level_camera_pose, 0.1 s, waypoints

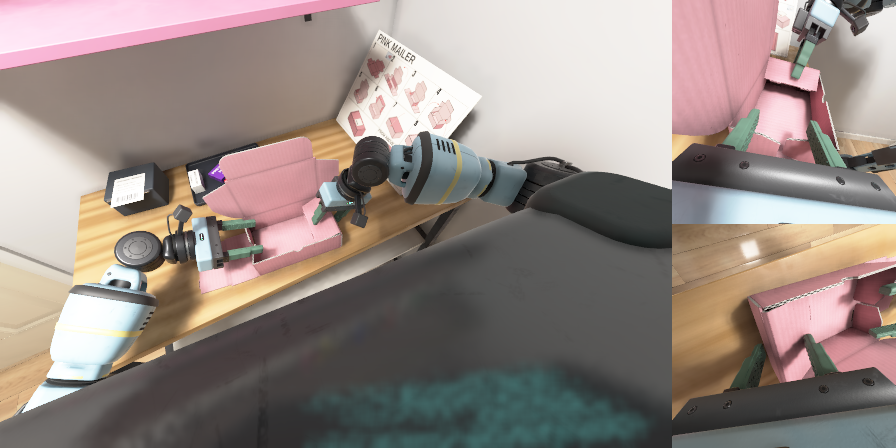R -23 498 336, -42 91 0, -84 -39 -38, 54. L -196 488 278, 86 35 37, 40 0 -92, 66. Base. Camera 1356, 0 84 54, 100 0 0
R494624334458591500416461462054 L451622319586535537540500408066 B500500500

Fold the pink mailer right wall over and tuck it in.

R494626335461592508414467460047 L451626318585537536539500408068 B500499500
